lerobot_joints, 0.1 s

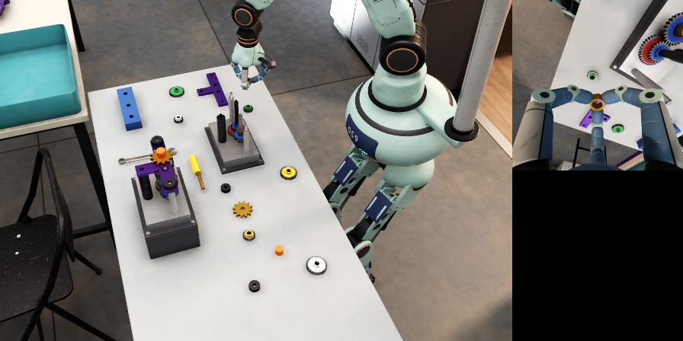R joints 41 20 120 9 34 -37, 296 -272 125, 0 -1 -100, 98 -19 0, 15, tips 0 -16 131, 13 8 131, -14 8 131. Torso joints 275. Base. Camera 899 843 1147, -33 -58 -75, -87 49 1
{"j1.pos": 41.0, "j2.pos": 19.6, "j3.pos": 120.4, "j4.pos": 8.8, "j5.pos": 34.1, "j6.pos": -37.0, "grip.pos": 11, "thumb_x.pos": 0.0, "thumb_y.pos": -16.0, "thumb_z.pos": 131.3, "index_x.pos": 13.4, "index_y.pos": 7.7, "index_z.pos": 131.2, "middle_x.pos": -13.8, "middle_y.pos": 7.6, "middle_z.pos": 131.4, "t1.pos": 274.8, "forward.pos": 0.0, "left.pos": 0.0, "turn_left.pos": 0.0}

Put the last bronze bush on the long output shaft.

{"j1.pos": 35.5, "j2.pos": 16.2, "j3.pos": 118.3, "j4.pos": 7.4, "j5.pos": 39.2, "j6.pos": -30.0, "grip.pos": 0, "thumb_x.pos": 0.0, "thumb_y.pos": -12.0, "thumb_z.pos": 128.9, "index_x.pos": 6.6, "index_y.pos": 3.7, "index_z.pos": 126.9, "middle_x.pos": -7.0, "middle_y.pos": 3.6, "middle_z.pos": 127.0, "t1.pos": 274.8, "forward.pos": -0.1, "left.pos": 0.0, "turn_left.pos": 0.0}
